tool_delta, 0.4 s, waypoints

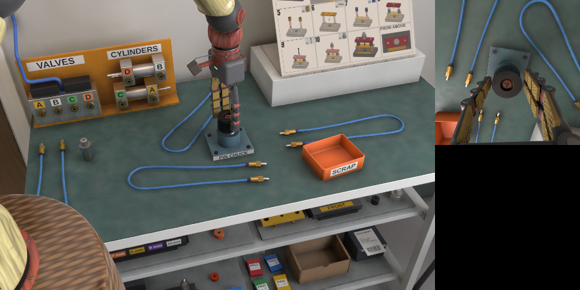R 3 707 962, 1 100 1, -45 0 89, 63. Camera 1651, -2 64 77, 100 3 0

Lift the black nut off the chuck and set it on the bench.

R500500500500500604500
